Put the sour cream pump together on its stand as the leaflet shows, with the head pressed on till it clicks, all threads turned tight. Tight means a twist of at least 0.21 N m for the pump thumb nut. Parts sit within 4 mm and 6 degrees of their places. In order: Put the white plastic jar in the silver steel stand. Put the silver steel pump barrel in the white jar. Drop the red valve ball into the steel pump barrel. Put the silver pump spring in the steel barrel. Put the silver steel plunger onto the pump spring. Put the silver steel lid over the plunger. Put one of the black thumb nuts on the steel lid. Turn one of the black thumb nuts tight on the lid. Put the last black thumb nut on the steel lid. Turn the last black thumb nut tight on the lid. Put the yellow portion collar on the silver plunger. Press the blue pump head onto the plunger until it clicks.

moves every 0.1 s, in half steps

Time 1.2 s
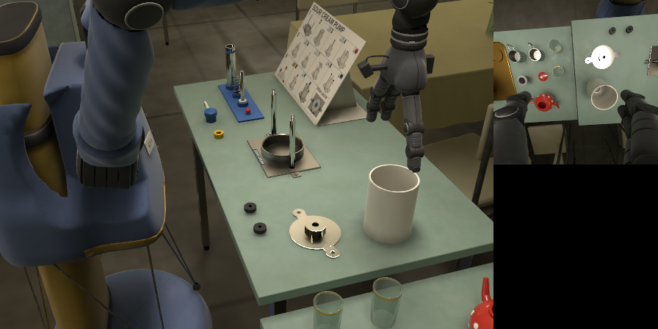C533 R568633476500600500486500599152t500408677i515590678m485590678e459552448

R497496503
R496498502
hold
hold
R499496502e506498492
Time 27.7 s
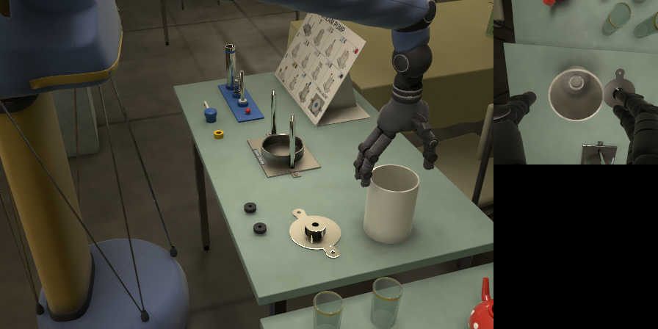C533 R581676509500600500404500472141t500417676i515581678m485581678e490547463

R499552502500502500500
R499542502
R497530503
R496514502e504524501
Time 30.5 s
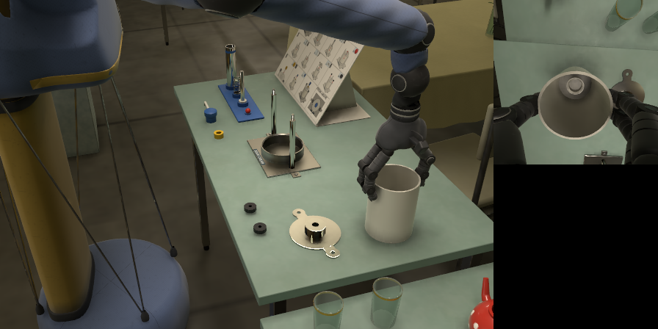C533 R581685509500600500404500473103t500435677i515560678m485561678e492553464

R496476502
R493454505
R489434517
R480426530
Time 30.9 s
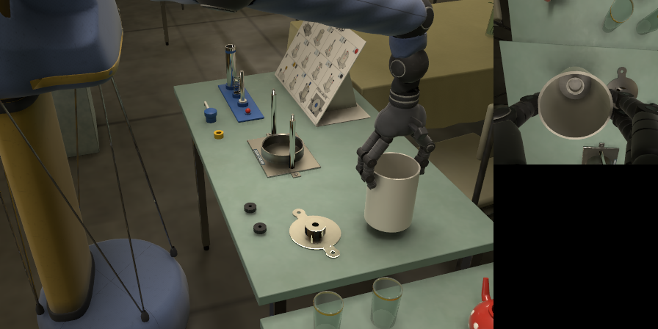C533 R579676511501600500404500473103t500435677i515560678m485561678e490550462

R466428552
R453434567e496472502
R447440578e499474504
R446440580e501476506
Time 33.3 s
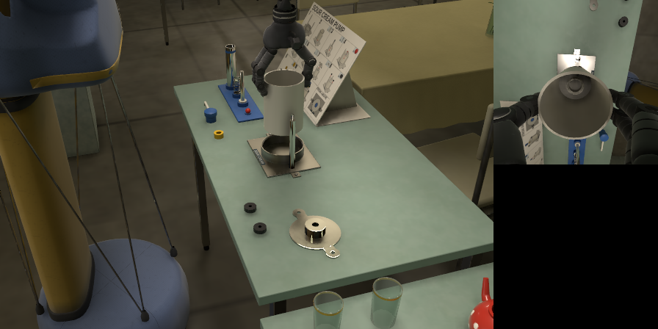C533 R523664595500600500404500473103t500435677i515560678m485561678e512531498

R497564500
R499544502
R497524503
R496510502
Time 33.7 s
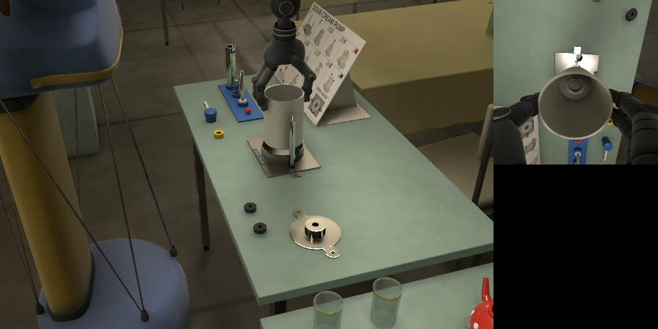C533 R523673595500600500404500473103t500435677i515560678m485561678e515539499

R496502502
R497500500
R499498502
R499496502
hold
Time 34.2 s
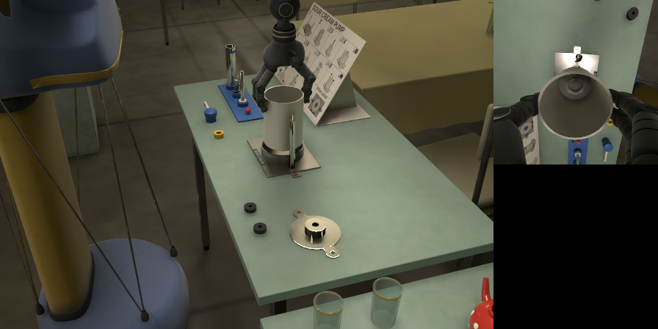C533 R523673595500600500404500473103t500435677i515560678m485561678e515540499

hold
hold
R494500501
R494504501
R494506501
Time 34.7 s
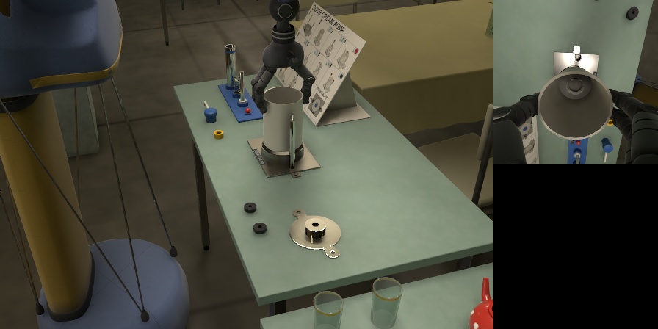C533 R522675595500600500404500473103t500435677i515560678m485561678e515541499

R497506500
R497506500
R499506502
R497508503
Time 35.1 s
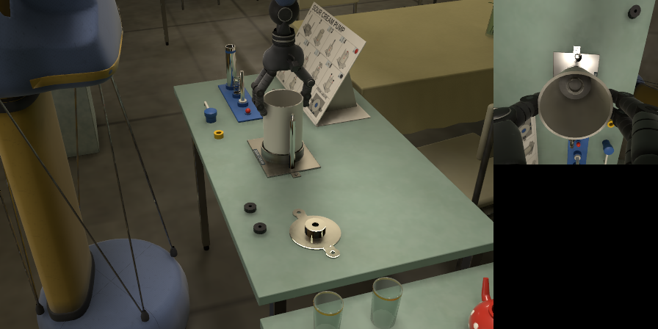C533 R522677595500600500404500473103t500435677i515560678m485561678e515542499

R496508502
R497508500
R497508500e500502497
R497510500e502506501
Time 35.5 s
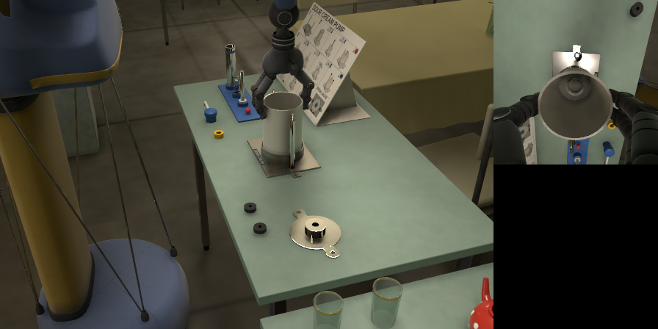C533 R522679595500600500404500473103t500435677i515560678m485561678e516543499

R499508502e501510498
R499506502e501510498
R497506500e502508501
R497506500
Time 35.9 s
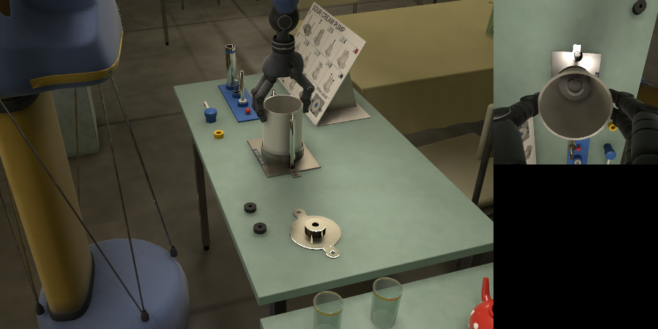C533 R522681595500600500404500473103t500435677i515560678m485561678e516545500

R497508500
R497508500
R497508500
R499506502
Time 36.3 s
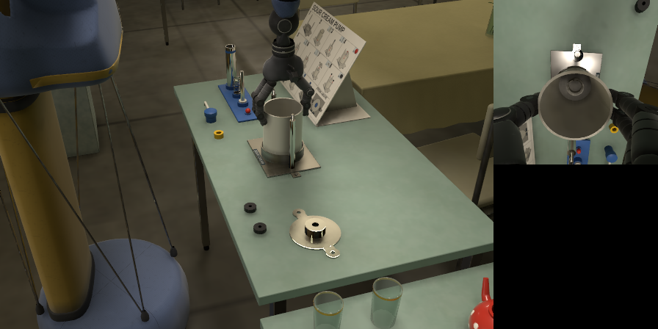C533 R522684595500600501404500473103t500435677i515560678m485561678e516546500

R499506502
R497510500
R497496500500500500500
hold
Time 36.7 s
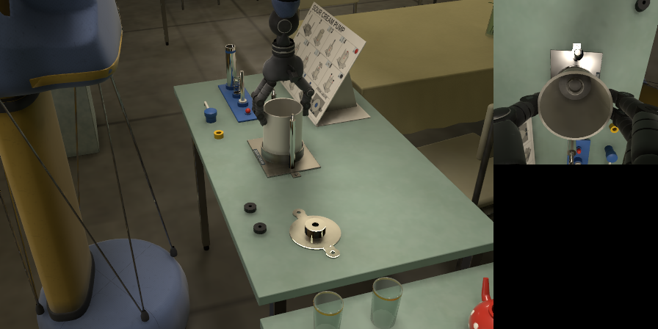C533 R522684595500600500404500473103t500435676i515560678m485560678e517547500

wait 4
R497498500t500524499i500481499m500480499
Rt500508500i500493500m500493500
Rt500499500i500501500m500501500
Rt500498500i500502500m500502500
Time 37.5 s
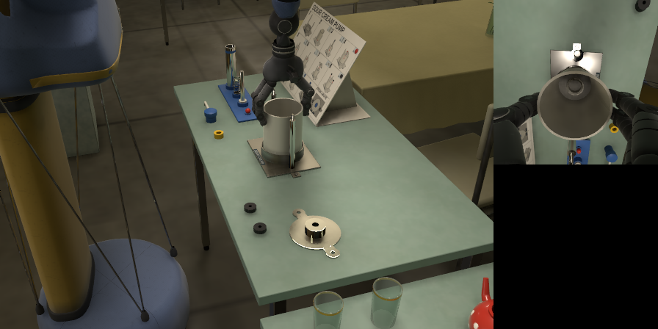C533 R522684595500600501404500473106t500433676i515561678m485561678e516547499

R499498502498498499500t500498500i500503500m500503500
Rt500497500i500504500m500504500
Rt500491500i500511500m500511500
R496496502t500493500
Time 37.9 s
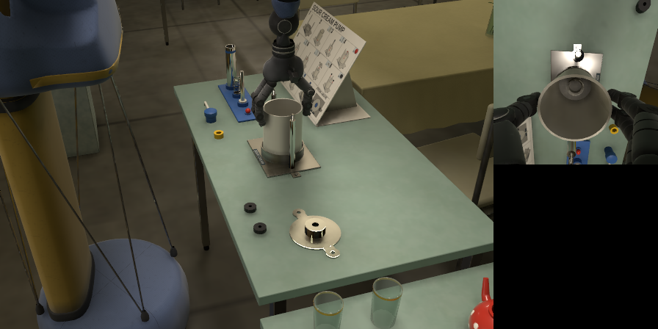C533 R522684595500600500404500473116t500428676i515567678m485567678e517547500

Rt500496500m500506500
hold
Rt500501500
hold
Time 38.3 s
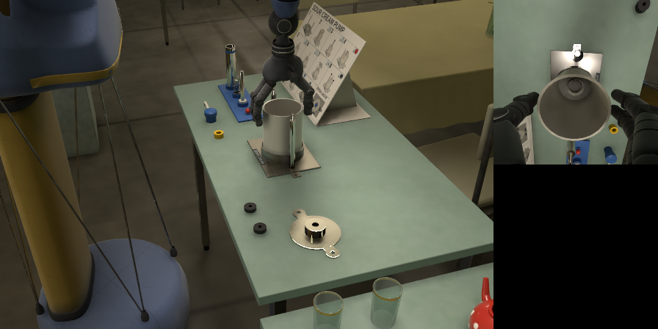C533 R522684595500600500404500473125t500425676i515573678m485573678e517547500

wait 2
R499496502
R499494502
R499490502
R496470502
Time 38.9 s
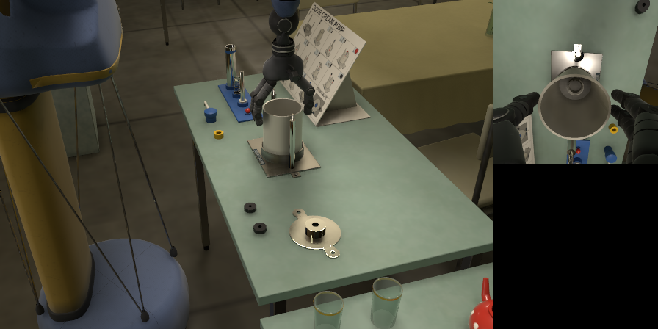C533 R522683595500600500404500473125t500425676i515573678m485573678e516546500

R496448502
R497432503
R497430503e485454490
R497440503
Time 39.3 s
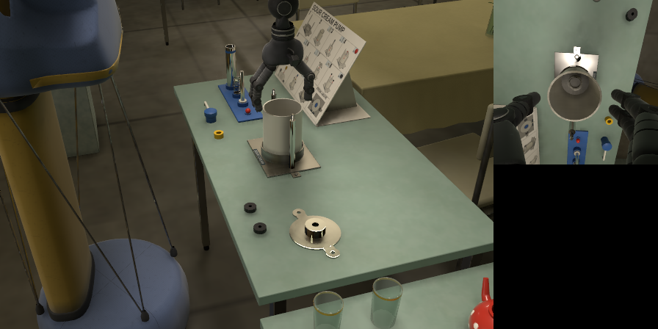C533 R522671595501600500404501473125t500425676i515573678m485573678e514538498

R499456504
R499472502
R497486500
hold
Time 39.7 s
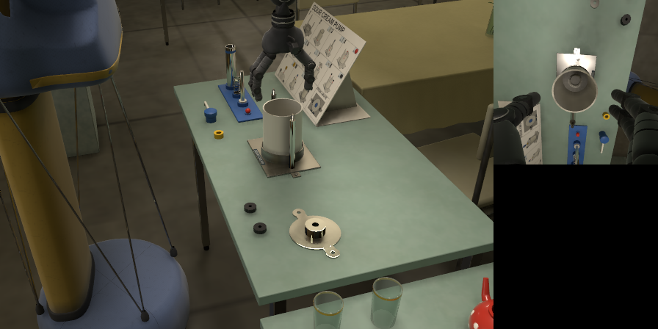C533 R522664595500600500404500473125t500425676i515573678m485573678e512534497

R497496503
hold
R499496502
hold
hold
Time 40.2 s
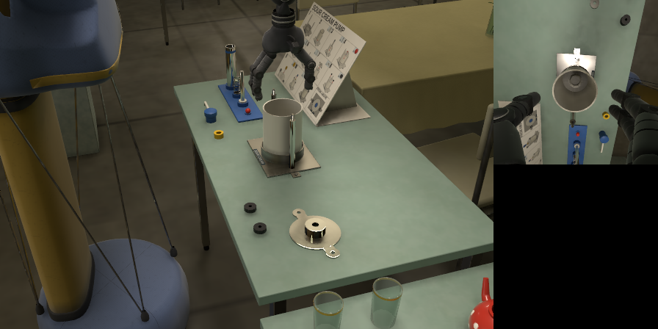C533 R522664595500600500404500473125t500425676i515573678m485573678e512534497

R491498521t500505500i500496500m500496500
R483496543t500512500i500488500m500488500
R475496565t500512500i500488500m500488500
R472498578i500488500m500488500e532498572
